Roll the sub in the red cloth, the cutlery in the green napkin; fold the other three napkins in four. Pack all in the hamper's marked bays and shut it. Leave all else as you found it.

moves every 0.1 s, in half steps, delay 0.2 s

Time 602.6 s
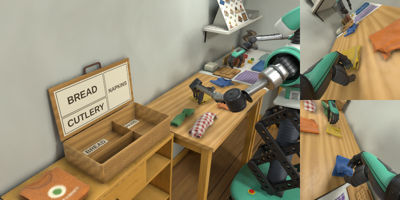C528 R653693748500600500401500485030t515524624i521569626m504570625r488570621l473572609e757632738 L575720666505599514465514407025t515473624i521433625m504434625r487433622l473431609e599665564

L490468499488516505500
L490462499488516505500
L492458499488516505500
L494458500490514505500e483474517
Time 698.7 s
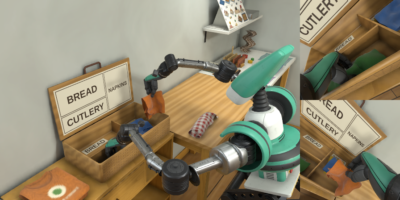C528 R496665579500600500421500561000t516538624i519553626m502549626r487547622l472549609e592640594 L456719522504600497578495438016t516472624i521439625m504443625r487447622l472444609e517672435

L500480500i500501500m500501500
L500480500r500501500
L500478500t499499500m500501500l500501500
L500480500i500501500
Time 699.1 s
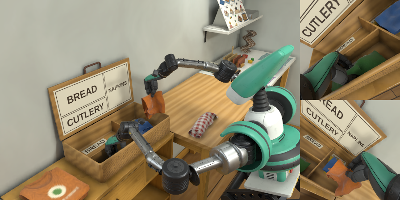C528 R496665579500600500421500561000t516538624i519553626m502549626r487547622l472549609e592640594 L456715522504600497578495438014t516471624i521440625m504444625r487447622l472445609e517672435

L500480500
Lt500499500m500501500r500501500
L502494500i500501500l501501500
Lt500499500
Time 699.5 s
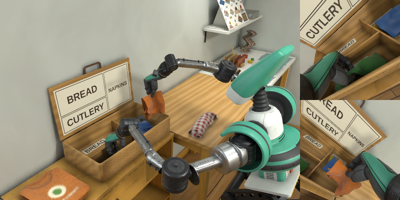C528 R496665579500600500421500561000t516538624i519553626m502549626r487547622l472549609e592640594 L456712522504600497578495438012t515470624i521441625m504445625r487448622l472446609e517671435

Lt500499500i500501500m500501500r500501500
L500498500l500501500
Lt500499500i500501500m500501500
Lr500501500
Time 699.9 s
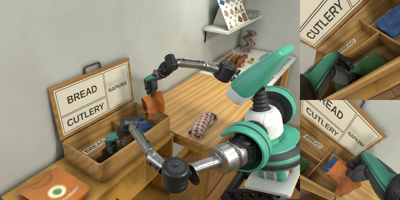C528 R496665579500600500421500561000t516538624i519553626m502549626r487547622l472549609e592640594 L456712522504600497578495438010t515470624i521442625m504446625r487449622l473447609e517671435

Lt500499500i500501500m500501500l500501500
Lt500499500
Lt500498500i500501500m500501500r500501500
Ll500501500
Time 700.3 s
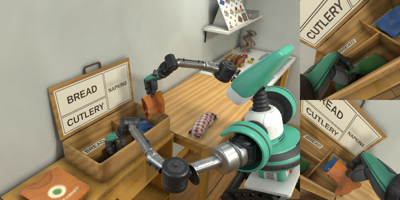C528 R496665579500600500421500561000t516538624i519553626m502549626r487547622l472549609e592640594 L456712522504600497578495438009t515469624i521443625m504447625r487450622l473448609e517671435

Li500501500m500501500
Li500501500m500502500r500501500l500501500
Lt500499500l500501500
Li500501500r500501500
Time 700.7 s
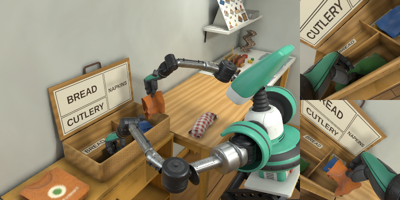C528 R496665579500600500421500561000t516538624i519553626m502549626r487547622l472549609e592640594 L456712522504600497578495438006t515468624i521444625m504448625r487451622l472449609e517671435

Lt500498500l500501500
Li500501500m500501500r500501500
Li500501500l500501500
Lt500498500i500501500m500502500
Li500501500
Li500501500
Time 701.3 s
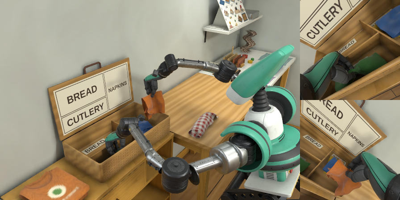C528 R496665579500600500421500561000t516538624i519553626m502549626r487547622l472549609e592640594 L456712522504600497578495438004t515466625i521445626m504450626r487452622l472451609e517671435

Lt500498500i500502500m500502500
hold
Lt500497499m500502499
Li500502499m500502499
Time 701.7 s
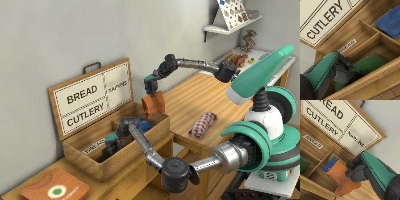C528 R496665579500600500421500561000t516538624i519553626m502549626r487547622l472549609e592640594 L456712522504600497578495438001t515465625i521447626m504451626r487452622l472451609e517671435

hold
Li500501500
hold
hold
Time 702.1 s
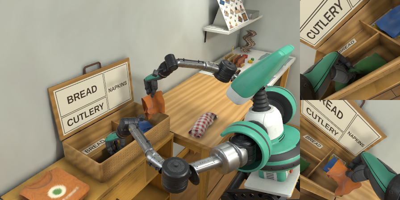C528 R496665579500600500421500561000t516538624i519553626m502549626r487547622l472549609e592640594 L456712522504600497578495438000t515465624i521448626m504452626r487452622l472451609e517671435

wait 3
Lt500501500i500496500m500495500r500495501l499495501
Lt500510500i500485501m500488500r499487501l498486502
Lt500516500i500479500m500477501r499478500l500475500
Lt500514500m500477501r500479499l500480499
Li500490499m500486499r501487499l502488499
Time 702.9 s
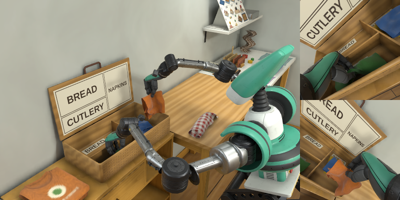C528 R496665579500600500421500561000t516538624i519553626m502549626r487547622l472549609e592640594 L456712522504600497578495438014t515471625i521439626m504443625r486443623l471441611e517671435

Lt500507500r501493500l501494499
Lm500493500r501497500
Lt499507499m500492501
Lt499507499m500490501
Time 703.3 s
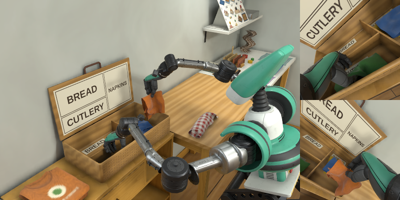C528 R496665579500600500421500561000t516538624i519553626m502549626r487547622l472549609e592640594 L456712522505600497578494438035t515478625i521425625m504431624r487425622l472423609e517671436

Lt499508499m500489501
Lt499509500m500488502
Lm499487502
L502502498t500508500m499487502
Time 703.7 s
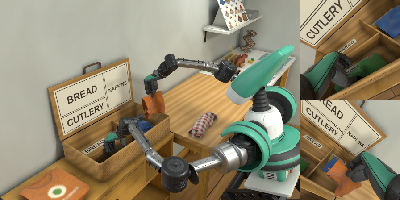C528 R496665579500600500421500561000t516538624i519553626m502549626r487547622l472549609e592639594 L456712522505600496579494438037t515479624i521425625m504430624r488424622l472422609e517671436

Lt500507500m499487501
hold
Lt500508500m500487501
Lt501507500m500486501
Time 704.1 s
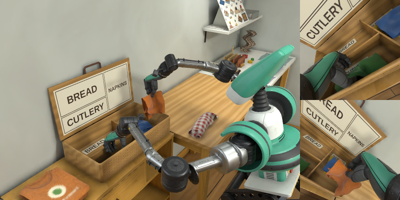C528 R496665579500600500421500561000t516538624i519553626m502549626r487547622l472549609e592640594 L456711522505600496578493438040t515481624i521425625m504427625r488424622l472422609e517671436

Lt501507500
Lm499485501
Lm499484501
hold
Lm499484501
Lm499483501
Lt501508500
Lm499482501
hold
Lm499482501
hold
R498506500 L500496500m499481500
R496514502498500498500 L500486500
R494520502 L498476500t501509499
R494518500498500498500 L498468500
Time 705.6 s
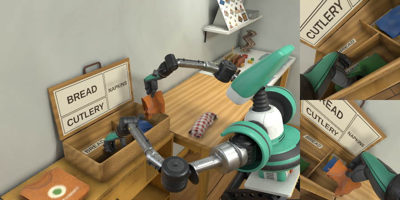C528 R496667579500600500421500561000t516538624i519553626m502549626r487547622l472549609e592640595 L456711522505600496578493438041t515481625i521425625m504425625r488424622l472422609e517671436

R496518500 L500470502t499509499
R496520502498500498500 L500472500t499499500i500501500m500499500
R496522502 L500470500t500489499i500504499m501511499
R498520500 L500466500t501479497i500509499m501515499
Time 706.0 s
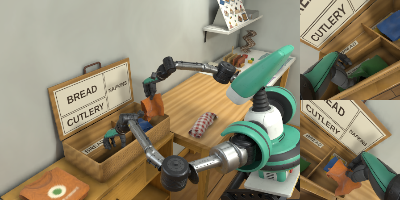C528 R494670579501600499421502561000t516538624i519553626m502549626r487547622l472549609e591642595 L456706523504600497578495438052t516484624i521425625m503410625r488424622l472422609e516669437

R500520498500500498500 L500466502500502502500t502476495i500511498m501512499
R498522500498500498500 L498466500500504502500t499509502i500495501m500504501e498486504
R498524500498500498500 L498466500502506502500e500484500
R498522500498500498500 L498464500502506502500
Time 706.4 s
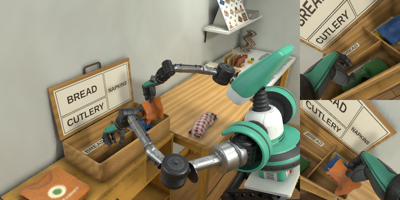C528 R494675579503600498421503561000t516538624i519553626m502549626r487547622l472549609e590645595 L456699523503600497578496437017t517463621i521434624m504426624r488424622l472422609e516668437

R500522500498500496500 L496462500502506502500i500498500
R500522500 L496458500502506502500
R500524500 L496456498502506502500
R498524500498500498500 L496456498502504502500
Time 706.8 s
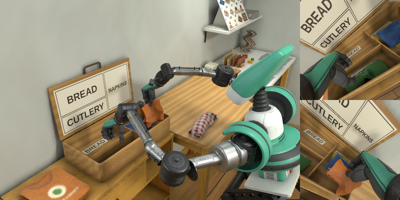C528 R494680579505600496421506561000t516538624i519553626m502549626r487547622l472549609e589647595 L455691523502600498575497434042t515482625i521425625m504425626r488424622l472422609e516665438

R500526500 L494454500502504504500
R500526498498500498500 L494456500502506502500
R500516500 L496470498
hold
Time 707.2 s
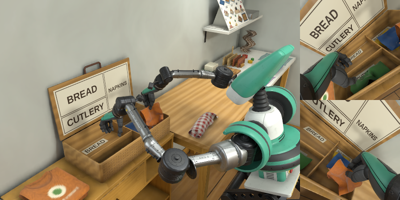C528 R494686579506600495421508561000t516538624i519553626m502549626r487547622l472549609e589650596 L453681523500600500572500431042t515482625i521425625m504425626r488424622l472422609e515663440

L500498500
hold
hold
hold
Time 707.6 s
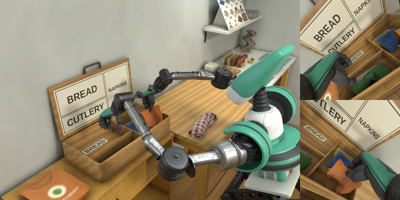C528 R493687579506600495421508561000t516538624i519553626m502549626r487547622l472549609e589650596 L453680523501600500572500430042t515482625i521425625m504425626r488424622l472422609e515663441

hold
hold
hold
hold
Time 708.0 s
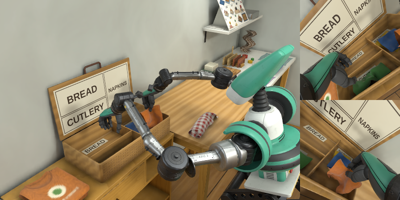C528 R493687579506600495421508561000t516538624i519553626m502549626r487547622l472549609e589650596 L453680523500600500572500430042t515482625i521425625m504425626r488424622l472422609e515663441

hold
hold
hold
hold
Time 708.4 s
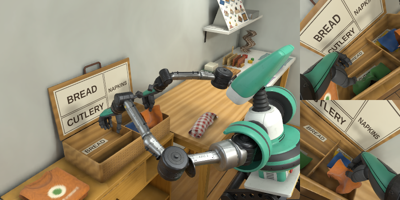C528 R493687579506600495421508561000t516538624i519553626m502549626r487547622l472549609e589650596 L453680523500600500572500430042t515482625i521425625m504425626r488424622l472422609e515663441

hold
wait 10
R494512504500500498500e498496494
R488522507e493506492
R485526509e491512493
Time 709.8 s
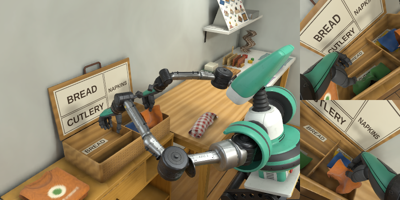C528 R493688579507600495421508561000t516538624i519553626m502549626r487547622l472549609e589650596 L453680523500600500572500430042t515482625i521425625m504425626r488424622l472422609e515663441

R485526511
R485526511498500500500 L502498500500500502500
R485526509498500498500
R485522511500500500500
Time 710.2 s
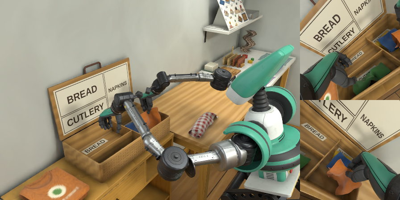C528 R490694581507600494421509561000t516538624i519553626m502549626r487547622l472549609e587653594 L453680523500600500572500430042t515482625i521425625m504425626r488424622l472422609e515663440

R483522511502500502500
R483522511502500504500
R483522509502500504500
R485520511502500504500
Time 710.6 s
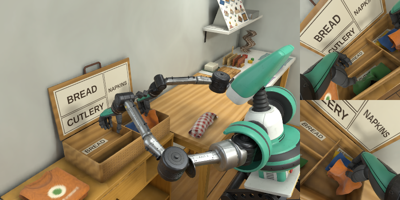C528 R486699584507600495421509560000t516538624i519553626m502549626r487547622l472549609e585656592 L453680523500600500572501430042t515482625i521425625m504425626r488424622l472422609e515663440

R485520511502500504500
R485520511502500504500
R485520509502500504500
R485518509504500504500
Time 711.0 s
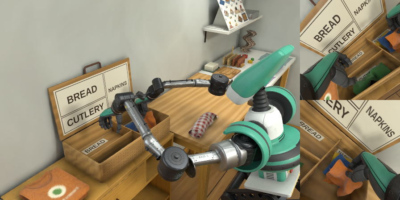C528 R483703586505600496421506561000t516538624i519553626m502549626r487547622l472549609e584658591 L453680523500600500572501430042t515482625i521425625m504425626r488424622l472422609e515663440

R487518509504500506500
R487516509505500508500
R489516509505500508500
R488516507504500506500 L500498500
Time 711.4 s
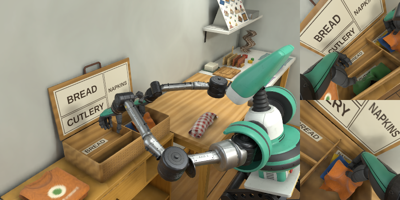C528 R480707588502600499421502561000t516538624i519553626m502549626r487547622l472549609e583661590 L453680523500600500572501430042t515482625i521425625m504425626r488424622l472422609e515663440

R490518507504500506500
R488516507504500506500
R491514509504500506500
R494508504
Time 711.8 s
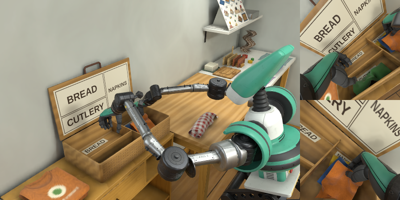C528 R477711590497600503421496561000t516538624i519553626m502549626r487547622l472549609e582663589 L453680523500600500572500430042t515482625i521425625m504425626r488424622l472422609e515663440

R498504502500500502500
R500500500
hold
hold
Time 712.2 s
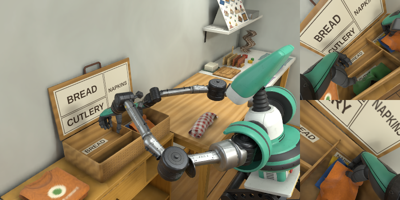C528 R476712591496600503421495561000t516538624i519553626m502549626r487547622l472549609e582664589 L453679523500600500572501430042t515482625i521425625m504425626r488424622l472422609e515663440

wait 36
R500502500502500502500
R498506500502500504500
R496510500502500504500
R496510500502500504500
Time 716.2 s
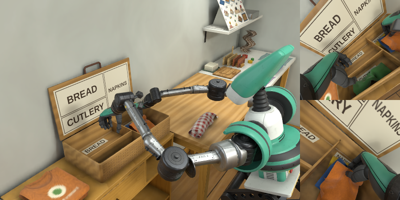C528 R476713591494600504421493560000t516538624i519553626m502549626r487547622l472549609e583664589 L453679523500600500572501430042t515482625i521425625m504425626r488424622l472422609e515663440

R498506500
hold
hold
hold
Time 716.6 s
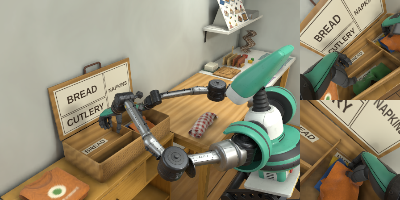C528 R475714591493600505421491560000t516538624i519553626m502549626r487547622l472549609e582665590 L453680523500600500572500430042t515482625i521425625m504425626r488424622l472422609e515663440

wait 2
R500498500t501516494i501492497m502498498r499505501l499506501
Rt500498499i502507500m501512500r500513501l497515502
R500498500t499484500i501518500m500521500r500521500l500525500
Rt499479501i500517500m501523500r500523500
R500498500i500514499m502514499r501513499
R500498500502500502500t500494500m501506499r501506499l501505499
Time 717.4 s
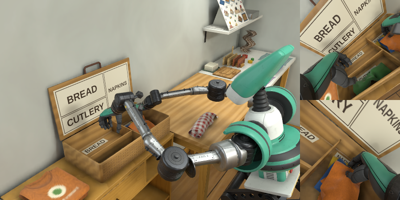C528 R475714591493600505421491560028t515525624i521568626m503569626r487569623l471572610e582665589 L453680523500600500572500430042t515482625i521425625m504425626r488424622l472422609e515663440

hold
Rr500501500e500510502
hold
R500500500
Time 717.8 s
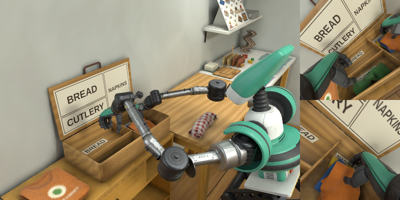C528 R475714591492599506421490560040t515519624i521574625m504575625r488574622l472577609e583665590 L453680523500600500572501430042t515482625i521425625m504425626r488424622l472422609e515663440

R500498500
R500498500
hold
R500498500500500502500
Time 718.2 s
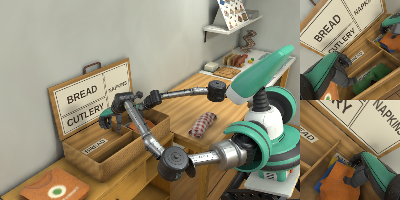C528 R475714591492599506421490560040t515519624i521575625m504575625r488575622l472577609e582666590 L453680523500600500572500430042t515482625i521425625m504425626r488424622l472422609e515663440

R500496500
R504482498500500500500
R506464496498500498500
R508454495
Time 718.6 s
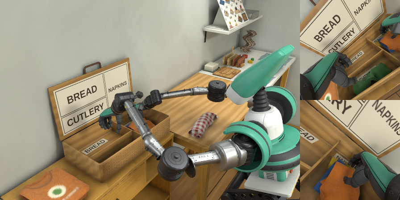C528 R475712591492599506421490560040t515519624i521575625m504575625r488575622l472577609e583665590 L453680523500600500572500430042t515482625i521425625m504425626r488424622l472422609e515663440

R508454497500500496500
R508456495498500496500
R506460496
R504472498
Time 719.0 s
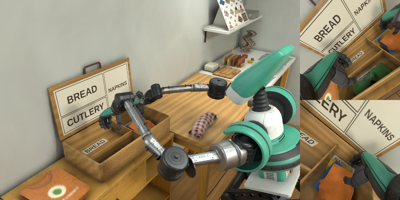C528 R477702590494600505421492560040t515519624i521575625m504575625r488575622l472577609e583661590 L453680523500600500572501430042t515482625i521425625m504425626r488424622l472422609e515663440

hold
hold
hold
R508472499 L502498500t500505500i500495500m500495500r500495500l500495500
R518446497500502498500 L504496502500498500500t500510500i500489500m500489500r500489500l500490500
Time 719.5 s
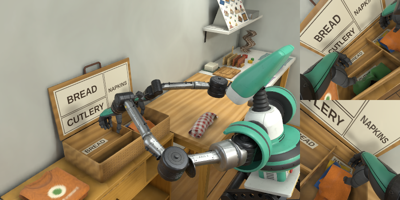C528 R477700590494600504421492560040t515519624i521575625m504575625r488575622l472577609e583660590 L453680523500600500572500430042t515482625i521425625m504425626r488424622l472422609e515663440

R526432498 L508492503t500515500i500485500m500485500r500485500l500487499
R530440502 L510494505502498502500t500517500i500484500m500484500r500484500l500487497
R533450506 L513496507t500515500i500486500m500485500r500486500l500489496
R535462509500500500500 L515496509l500493497
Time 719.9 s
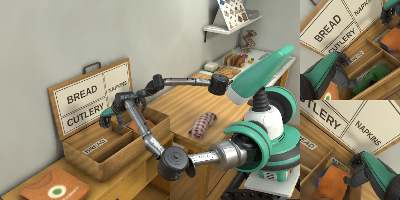C528 R481690590494600504421493561040t515519624i521575625m504575625r488575622l472577609e586655593 L454679523500600501573501431068t515495625i521411625m504411626r488411622l472409608e515663440

R541472515 L519496511500498502500l500496498
R547480519e535486544 L523496516502496502500
R556484528e544488551 L532496524502496502500
R563486537e554490556 L540496531502498502500
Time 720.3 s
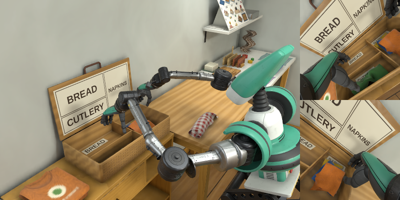C528 R488683592494600505421492561040t515519624i521575625m504575625r488575622l472577609e592652601 L457678525498600502573503432092t515507625i521400625m504399626r488400622l472400605e515663440

R572490547e561500560 L549498537502498502500
R578488552e567504559 L553496542502496504500
R582490556e572506557 L560496546
R585492560e580508554 L562498550502498502500
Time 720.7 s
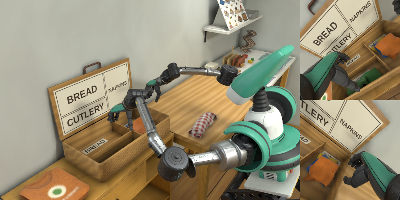C528 R504679601493600505421492561040t515519624i521575625m504575625r488575622l472577609e605651613 L467677533496600504575505434092t515507625i521400625m504399626r488400622l472401605e515662441

R585492562e584506548 L564496551502496502500
R585496562e585510542 L566498551
R581494560e583510534 L566496549502498502500
R578496556e580512526 L564500547502498502500e491488537
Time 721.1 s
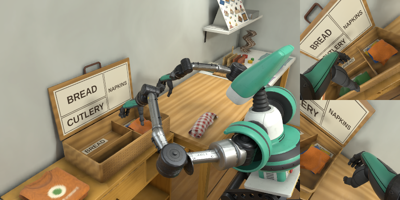C528 R520678612494600505421492561040t515519624i521575625m504575625r488575622l472577609e622653624 L479677542494600505577507436092t515506625i521400625m504399626r488400622l472401605e513661446

R574500555e578512522 L566502547502496502500e493486539
R572500555 L568500549502496504500
R574500557 L572502551502496502500
R575498559 L574502553502496502500
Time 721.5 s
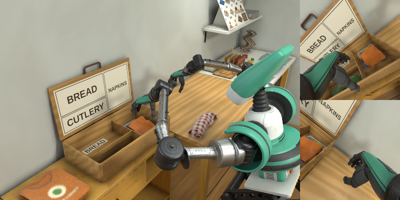C528 R538678625494600504421492561040t515519624i521575625m504575625r488575622l472577609e639656628 L494677554492599506578510438092t515506625i521400625m504399626r488400622l472401605e511659454

R575498559500498500500 L578504554502496502500
R575500559 L582506554500496504500e499484570
R575500561 L584508554500496504500e503480574
R575498559500498498500 L584508554502496502500e508484578
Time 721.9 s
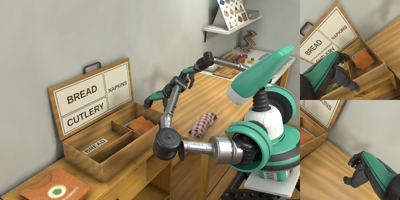C528 R552678635493600504421492560040t515519624i521575625m504575625r488575622l472577609e656660629 L508678564491599507580512441092t515506625i521400625m504399626r488400622l472401605e510657467

R570500557 L582510552502496502500e512488579
R566498555 L582510552502496502500e518484581
R564498553 L580510550502496504500
R560500550500498500500 L578512546
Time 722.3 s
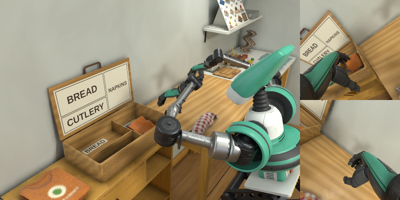C528 R568678648494600504420493559040t515519624i521575625m504575625r488575622l472577609e670662627 L528680576488599508581515444092t515506625i521400625m504399626r488400622l472401605e513653484

R553500544 L571512543502496502500
R549500540 L567514539502496502500
R545500537 L563516535e536472555
R541500533 L561520534500498502500e536468548
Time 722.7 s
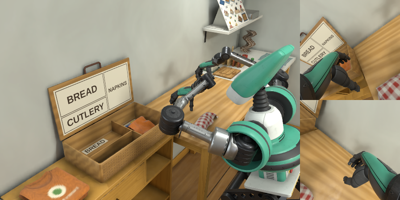C528 R579678657494600504419493559040t515519624i521575625m504575625r488575622l472577609e678664623 L541682585486599509583517446092t515507625i521400625m504399626r488400622l472401605e519652500

R538498531502500500500 L556522530502498502500e539464543
R536500531 L556530528502498502500e539478545
R532500528 L552532528502498502500e537492545
R532504526 L550542526e534514548
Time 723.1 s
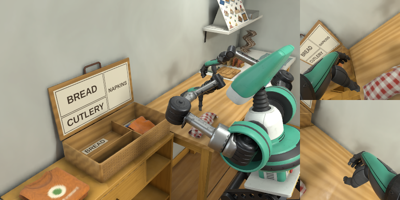C528 R589678665494600505419492558040t515519624i521575625m504575625r488575622l472577609e683664621 L555688592484598510583519448092t515506625i521400625m504399626r488400622l472401605e527645509

R528502526 L548542525502498502500e533516544
R526500524 L548544523e535514542
R523502518 L547546519502498502500e533522540
R519504515 L541546517e529532536
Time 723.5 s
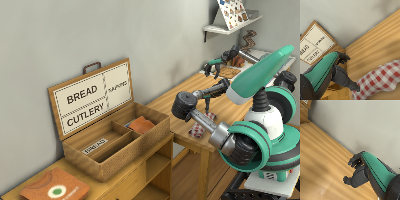C528 R595679670494600505419492558040t515519624i521575625m504575625r488575622l472577609e686665619 L565697598483598511584520449092t515507625i521400625m504399626r488400622l472401605e534648519

R511502511 L525528510e516526521
L508510503e505514508
hold
hold
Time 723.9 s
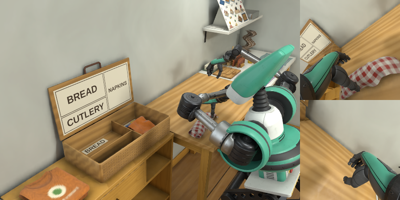C528 R597679672494600504419492558040t515519624i521575625m504575625r488575622l472577609e687665619 L571703600482598511584521450092t515507625i521400625m504399626r488400622l472401605e538653524

hold
hold
L498510500t500505499i500495499m500495500r500494500l500495498
L498522502498500498500
L496530502
